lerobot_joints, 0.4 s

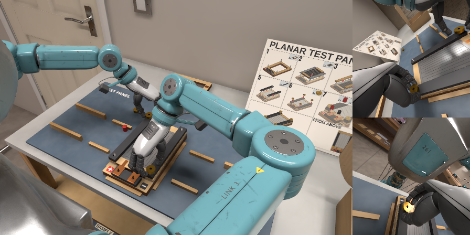R joints 97 25 -94 93 125 -85 -91, 390 -64 75, 0 1 -100, -91 41 1, 32, tips 15 23 125, 24 70 125, 7 70 126. L joints 97 29 -94 80 102 -50 -23, 573 59 67, 0 1 -100, -36 93 1, 17, tips 18 -30 124, 24 -62 125, 5 -62 125. Torso joints 268. Base. Camera 64 -313 614, 66 35 -67, 47 -88 0
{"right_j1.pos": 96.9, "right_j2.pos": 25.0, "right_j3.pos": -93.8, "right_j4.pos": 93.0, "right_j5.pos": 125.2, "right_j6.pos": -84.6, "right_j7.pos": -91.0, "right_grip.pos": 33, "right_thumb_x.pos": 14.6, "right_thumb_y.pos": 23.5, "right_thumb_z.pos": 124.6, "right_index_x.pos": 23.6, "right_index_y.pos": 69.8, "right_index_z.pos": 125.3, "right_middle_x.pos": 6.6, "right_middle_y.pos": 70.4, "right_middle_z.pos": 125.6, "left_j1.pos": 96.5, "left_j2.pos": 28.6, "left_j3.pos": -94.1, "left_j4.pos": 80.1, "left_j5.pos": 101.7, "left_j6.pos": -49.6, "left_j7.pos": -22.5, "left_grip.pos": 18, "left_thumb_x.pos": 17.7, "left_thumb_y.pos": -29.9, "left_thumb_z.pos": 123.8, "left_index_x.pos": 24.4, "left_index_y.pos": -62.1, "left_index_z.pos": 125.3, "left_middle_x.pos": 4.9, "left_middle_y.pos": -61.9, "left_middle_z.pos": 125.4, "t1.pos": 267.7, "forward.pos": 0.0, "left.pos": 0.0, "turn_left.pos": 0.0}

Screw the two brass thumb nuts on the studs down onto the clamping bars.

{"right_j1.pos": 96.6, "right_j2.pos": 23.5, "right_j3.pos": -94.2, "right_j4.pos": 92.1, "right_j5.pos": 124.3, "right_j6.pos": -86.3, "right_j7.pos": -93.9, "right_grip.pos": 33, "right_thumb_x.pos": 14.8, "right_thumb_y.pos": 23.5, "right_thumb_z.pos": 124.7, "right_index_x.pos": 23.6, "right_index_y.pos": 69.8, "right_index_z.pos": 125.4, "right_middle_x.pos": 6.6, "right_middle_y.pos": 70.6, "right_middle_z.pos": 125.7, "left_j1.pos": 91.1, "left_j2.pos": 25.7, "left_j3.pos": -84.4, "left_j4.pos": 72.3, "left_j5.pos": 106.5, "left_j6.pos": -60.7, "left_j7.pos": -42.3, "left_grip.pos": 0, "left_thumb_x.pos": 12.6, "left_thumb_y.pos": -41.3, "left_thumb_z.pos": 120.6, "left_index_x.pos": 22.7, "left_index_y.pos": -54.2, "left_index_z.pos": 122.6, "left_middle_x.pos": 6.4, "left_middle_y.pos": -55.3, "left_middle_z.pos": 122.9, "t1.pos": 266.9, "forward.pos": 0.1, "left.pos": -0.1, "turn_left.pos": 0.0}
